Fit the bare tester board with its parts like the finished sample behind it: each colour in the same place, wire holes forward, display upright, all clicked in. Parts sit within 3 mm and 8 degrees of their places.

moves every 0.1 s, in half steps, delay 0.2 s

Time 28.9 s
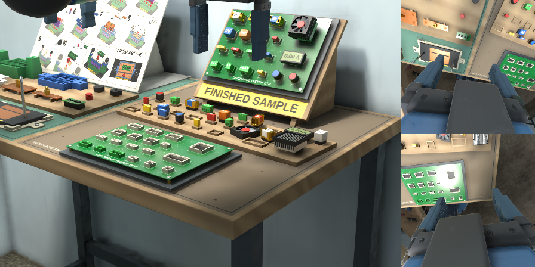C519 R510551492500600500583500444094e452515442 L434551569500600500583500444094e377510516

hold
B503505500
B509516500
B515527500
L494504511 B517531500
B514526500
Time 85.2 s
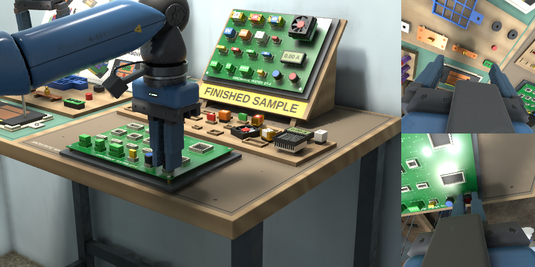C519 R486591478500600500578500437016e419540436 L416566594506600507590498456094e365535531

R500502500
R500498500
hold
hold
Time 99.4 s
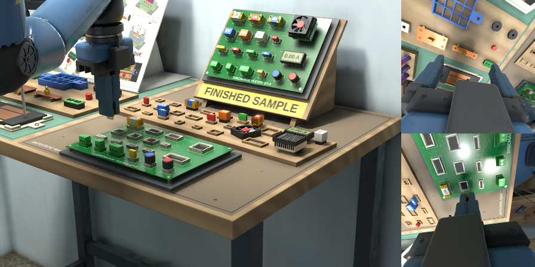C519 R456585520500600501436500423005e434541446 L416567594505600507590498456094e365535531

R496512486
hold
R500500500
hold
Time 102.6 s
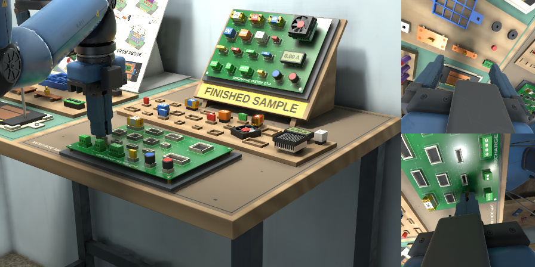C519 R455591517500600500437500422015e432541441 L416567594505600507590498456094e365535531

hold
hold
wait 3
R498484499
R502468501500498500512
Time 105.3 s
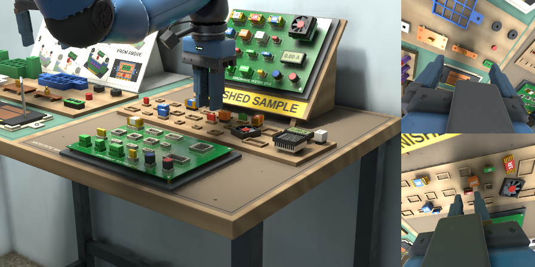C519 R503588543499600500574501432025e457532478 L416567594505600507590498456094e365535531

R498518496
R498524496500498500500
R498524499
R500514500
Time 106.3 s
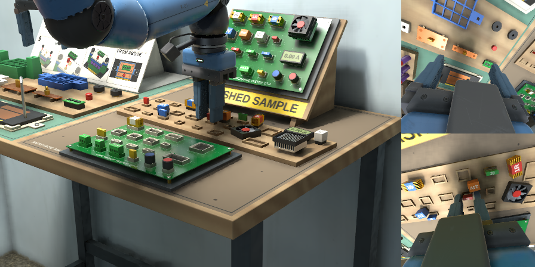C519 R503593543499600500574501433025e457532478 L416567594505600507590498456094e365535531

hold
hold
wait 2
R500480500
R498464499
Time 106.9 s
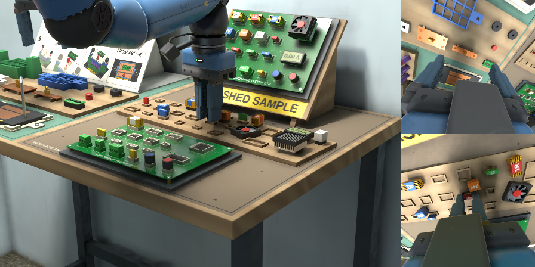C519 R503593543499600500574501433018e457532478 L416567594505600507590498456094e365535531

R489470491
R477484481
R460494467
R443498456500498500500
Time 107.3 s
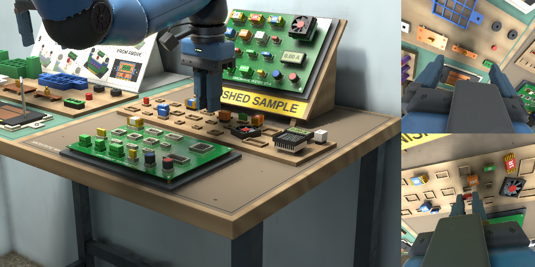C519 R500587541499600500574501433018e455534475 L416567594505600507590498456094e365535531

R434500448500496500500
R431500445
R431500445499498502500
R431500445499496502500
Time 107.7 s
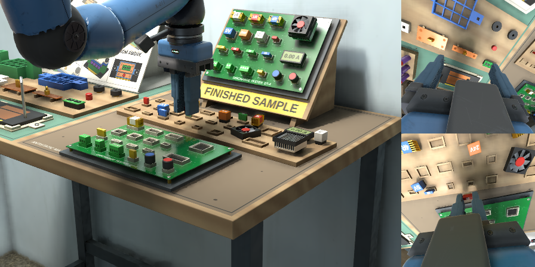C519 R486587530500600500575500434018e444539462 L416567594505600507590498456094e365535531

R432502444
R433502447500498500500
R436500449
R445500454499498502500
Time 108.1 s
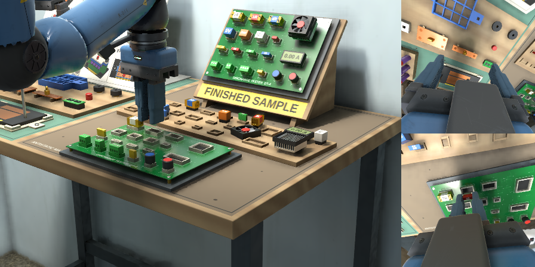C519 R471587518500600500577500436018e435541448 L416567594505600507590498456094e365535531

R460502467499498502500
R474504481
R489502491
hold
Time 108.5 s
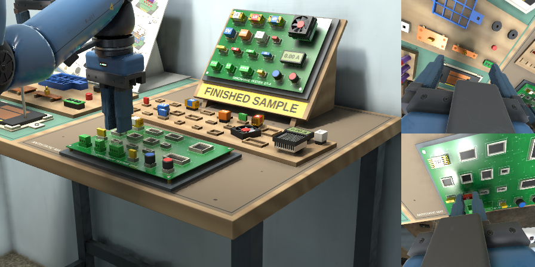C519 R462587510500600500578500437018e430541438 L416566594505600507590498456094e365535531

R500500500
hold
R500500500
R502506501500498500500
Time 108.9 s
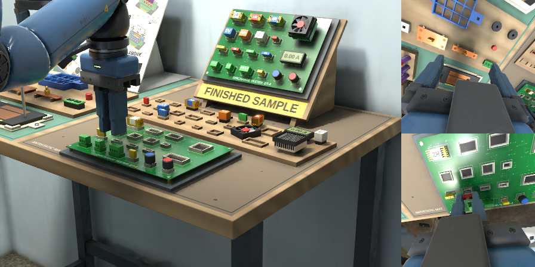C519 R461587510499600500577500437018e430541437 L416567594505600507590498456094e365535531

R500512503
R499518502
R500520500
R500512500
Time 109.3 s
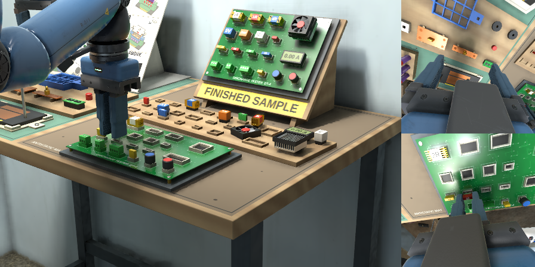C519 R461590510499600500578500437018e430541438 L416567594505600507590498456094e365535531

R500506500
hold
hold
R500502500
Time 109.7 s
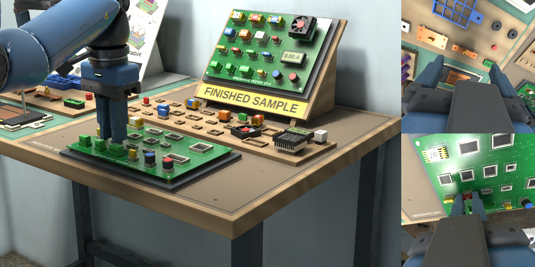C519 R461591510500600500578500437018e430541437 L416566594505600507590498456094e365535531

R500498500
hold
hold
hold
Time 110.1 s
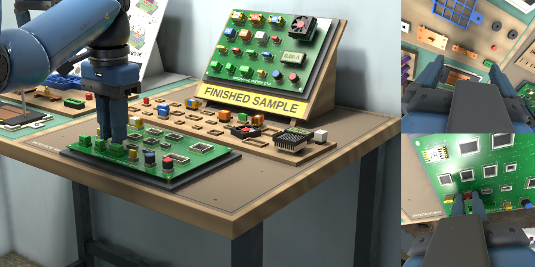C519 R461591510499600500578500437018e430541437 L416567594505600507590498456094e365535531

hold
hold
R500498500500500500514
R500498500500500500507
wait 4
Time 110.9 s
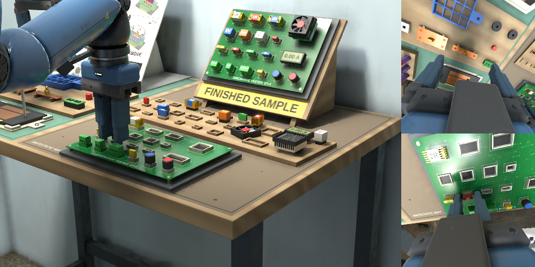C519 R462591510499600500578500437025e430541437 L416567594505600507590498456094e365535531

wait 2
R500484500
R502472501500502500487
R512480507500510500500
R526494516500522500500
R547500528500538500500
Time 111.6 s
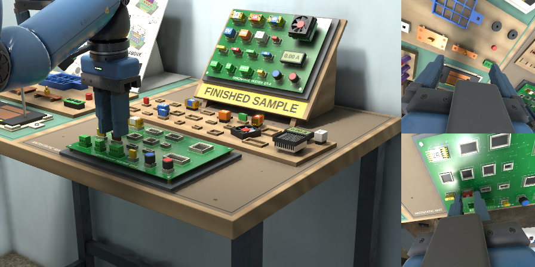C519 R462587510499600500577500436025e431541439 L416567594505600507590498456094e365535531

R566498539500554500500
R577498545500562500500
R581500546500564500500
R581500546501566498500
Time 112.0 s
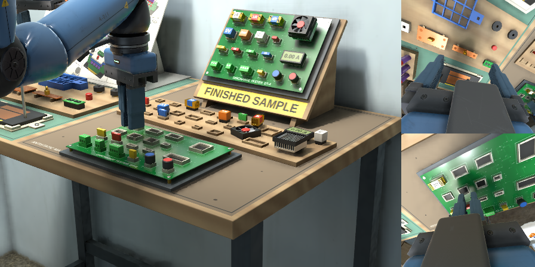C519 R476587519499600500546500411012e437541451 L416567594505600507590498456094e365535531

R579498545500566497500
R581498546498566499500
R580498548501566498500
R580498548501566498500
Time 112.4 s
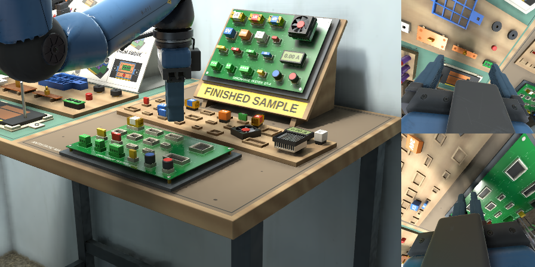C519 R494587529499600500497500400012e448538465 L416566594505600507590498456094e365535531

R579498545501564498500
R574498543501560498500
R565498538500554500500
R545502527500538500500
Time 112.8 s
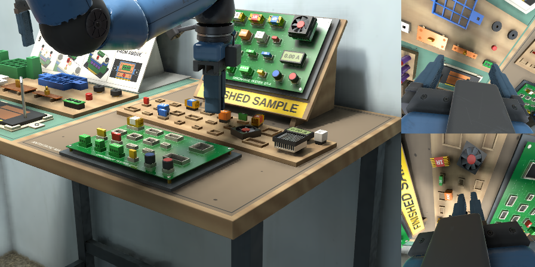C519 R512587539499600500449500414012e461531478 L416567594505600507590498456094e365535531

R528504516501524498500
R512504507
R503500503501502498500
hold
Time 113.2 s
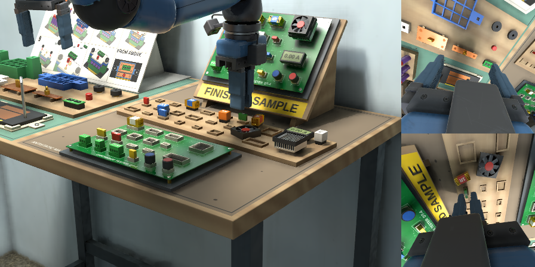C519 R519588543499600500433500426012e467526483 L416567594505600507590498456094e365535531

hold
R498514499
R498526499
R498526499
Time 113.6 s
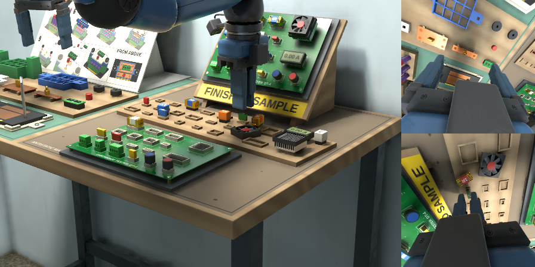C519 R519589543500600501433500426012e467526483 L416567594505600507590498456094e365535531

R498518499
R498510499
R500502500
hold
